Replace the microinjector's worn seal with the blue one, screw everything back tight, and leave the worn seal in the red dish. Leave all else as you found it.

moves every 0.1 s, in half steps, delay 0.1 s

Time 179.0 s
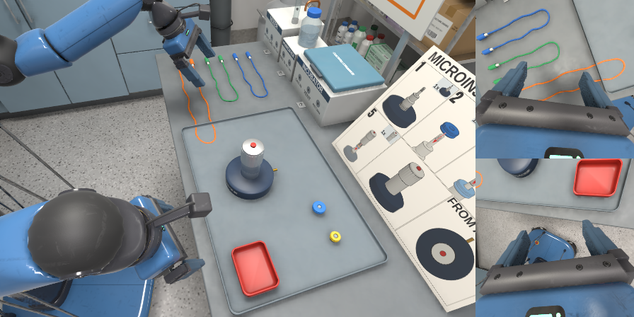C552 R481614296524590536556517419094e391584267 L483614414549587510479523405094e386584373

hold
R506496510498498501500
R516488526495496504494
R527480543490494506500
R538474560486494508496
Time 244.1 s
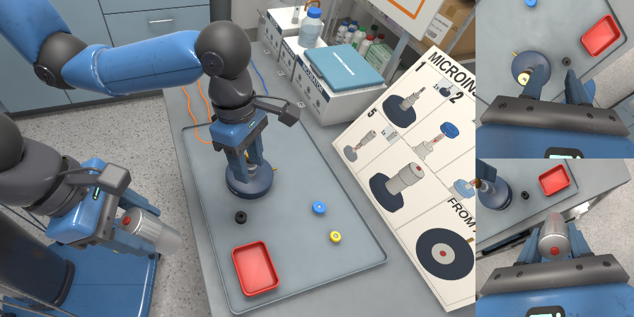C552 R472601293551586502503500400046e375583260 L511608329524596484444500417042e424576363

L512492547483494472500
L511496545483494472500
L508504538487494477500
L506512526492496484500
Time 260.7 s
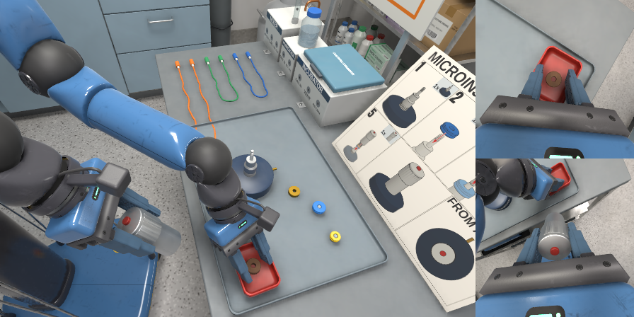C552 R472601293551586502503500400046e375583260 L514635290538581455424500435041e423575355

L498500501
hold
L498500501500500500492
hold
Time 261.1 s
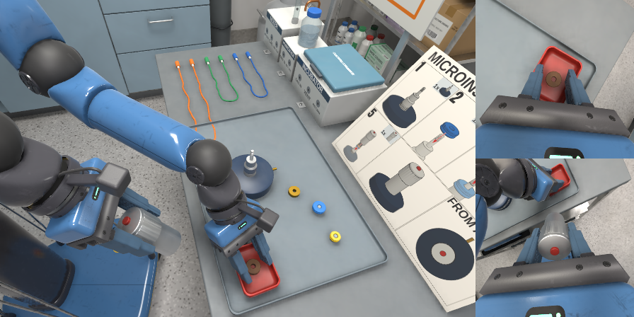C552 R472601293551586502503500400046e375583260 L514636290538581455424500435041e423575355

hold
hold
L500500500
hold
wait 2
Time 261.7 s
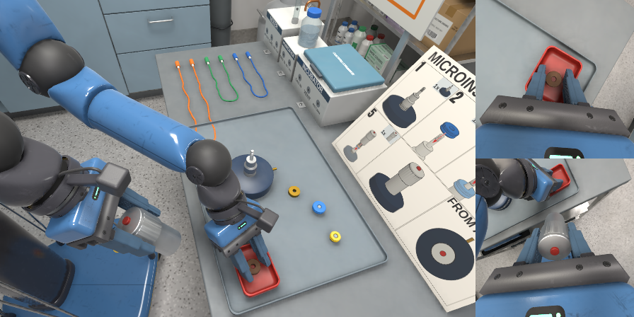C552 R472601293551586502503500400046e375583260 L514636290538581455424500435033e423575355

L500484500
L500468500
L498468501
L498474501
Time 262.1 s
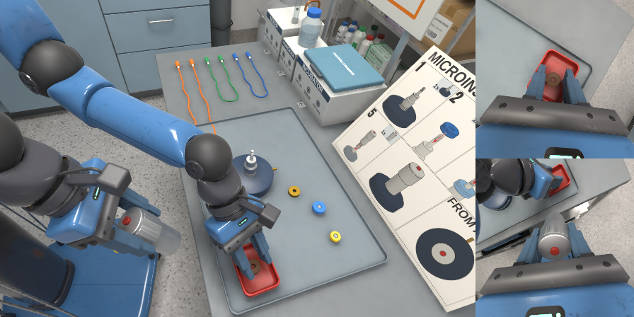C552 R472601293551586502503500400046e375583260 L514632290538581455424500435033e423576356

L500484500
hold
hold
hold
hold
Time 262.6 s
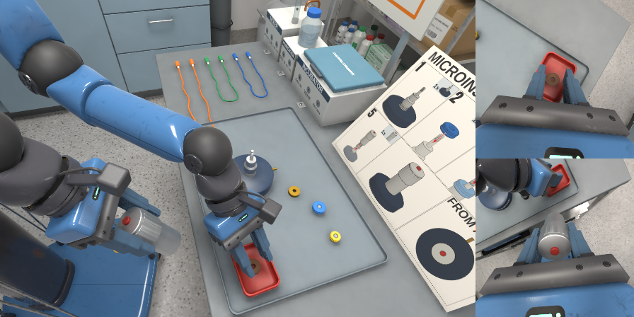C552 R472601293551586502503500400046e375583260 L514629290538581455424500435033e422576356

L510490509500498500500
L522482519498496501503
L545488539498490501500
L563498557500486500506
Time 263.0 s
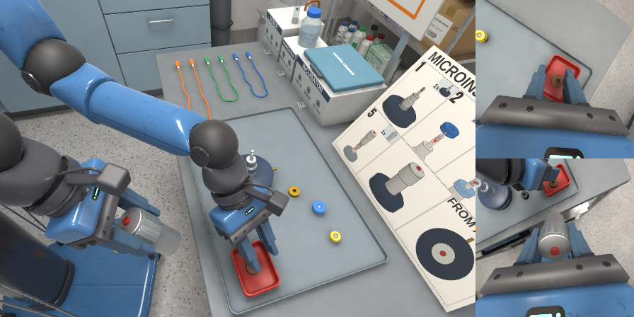C552 R472601293551586502503500400046e375583260 L518627293539581456425500433033e424575356

L575502568499484498500
L580504570499482498506
L580502570499482498500
L576502569499482498500
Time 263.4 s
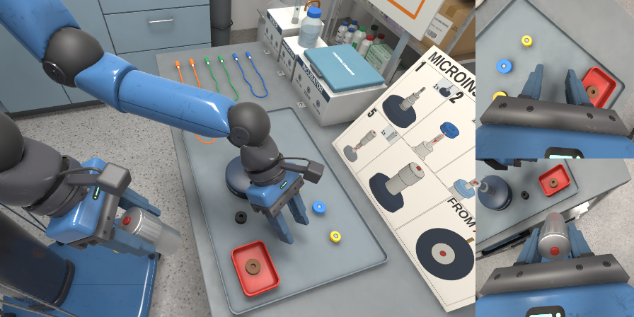C552 R472601293551586502503500400046e375583260 L533628306544580460433500426041e433571358

L569502563499484498500
L559500554499486498503
L540500538499490498500
L523500521502494499500
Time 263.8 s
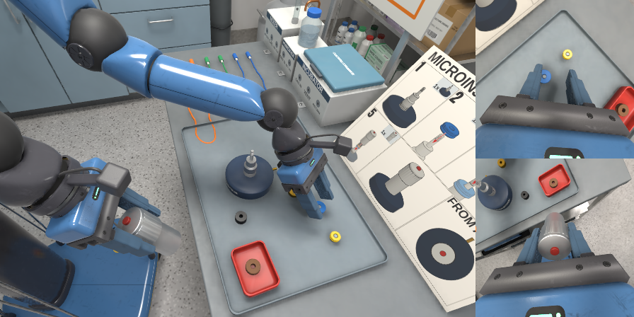C552 R472601293551586502503500400046e375583260 L550628321550579465443499418044e444564360

L510498509
L501498502
hold
hold
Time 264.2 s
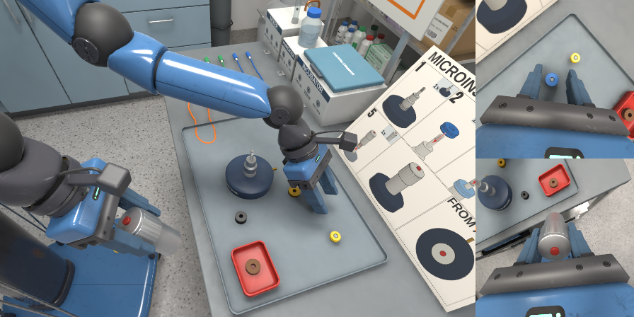C552 R472601293551586502503500400046e375583260 L552628323550580467445500417044e447562361

L500500500
hold
L500508500
L499522503
L499532503
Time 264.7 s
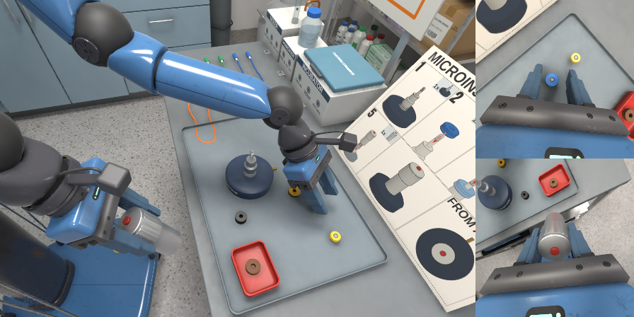C552 R472601293551586502503500400046e375583260 L552629323551580467445500417044e447562361

L501532502
L500522500
L498508501
hold
